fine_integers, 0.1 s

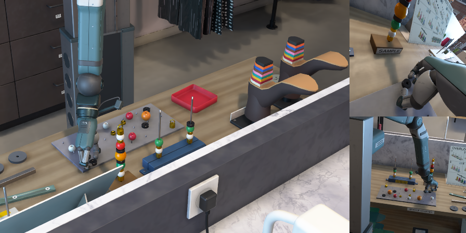R 563 -313 -1, 10 11 -99, 70 -71 -1, 18, tips 17 23 107, 17 69 108, 6 44 75. Base. Camera 1838 -828 1048, -72 44 -54, 50 86 4
56258,-31258,-122,-28414,-11667,-2073,1815,1685,2347,10656,1701,6948,10762,628,4376,7468,0,0,0

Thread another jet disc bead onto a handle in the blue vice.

56266,-31262,-432,-28422,-11678,-2115,1249,1765,2737,10651,1701,6448,10762,629,4377,7480,-7,0,2
